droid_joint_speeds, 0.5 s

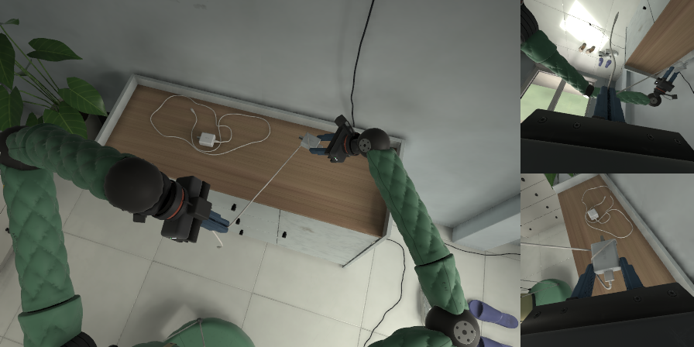R joints 93 52 -84 91 123 -62 136, 881 -218 1010, 16 72 -68, 98 -22 -1, 44. L joints 114 29 -57 115 120 -83 18, 465 -76 1338, 7 -57 -82, 99 12 0, 2. Torso joints 505. Camera 321 -218 2011, 37 14 -92, 29 -96 -2

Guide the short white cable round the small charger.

[0.00, 0.00, 0.00, 0.00, 0.00, 0.00, 0.00, 0.69, 0.00, 0.00, 0.00, 0.00, 0.00, 0.00, 0.00, 0.97, 0.000]
